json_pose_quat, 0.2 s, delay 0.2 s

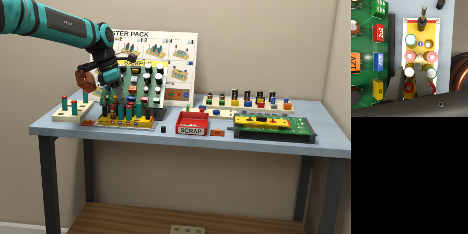R 583 -231 922, 8 -33 -94, -97 -24 0, 19. Camera -696 -525 1312, 94 9 -32, 10 -99 3
{"arm": {"position": [0.583, -0.231, 0.922], "rotation": [0.105, 0.775, -0.608, 0.137], "gripper": 0.019}}

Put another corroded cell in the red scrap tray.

{"arm": {"position": [0.583, -0.231, 0.934], "gripper": 0.016}}
